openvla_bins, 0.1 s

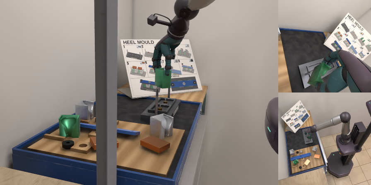R 83 -79 958, -1 97 23, -38 -22 90, 52, tips 15 13 124, 24 80 125, 6 80 125, -10 42 56, -22 42 51. Base. Camera 357, 3 -97 -25

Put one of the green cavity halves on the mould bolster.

130 125 138 128 115 124 98 128 128 128 128 128 128 128 128 128 128 128 128 128 128 128 128 128 128
